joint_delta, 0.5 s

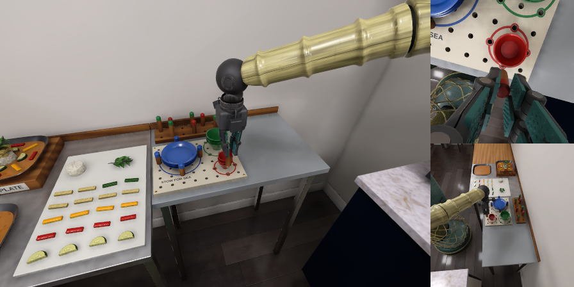R joints 132 34 54 117 -62 -69 56, 627 -87 130, 0 0 -100, 17 -98 0, 15. Torso joints 567. Base. Head -4 39. Camera 136 -7 549, 78 -5 -63, -7 -100 0

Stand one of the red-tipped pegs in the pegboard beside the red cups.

R482497486511474527514485 B500500500
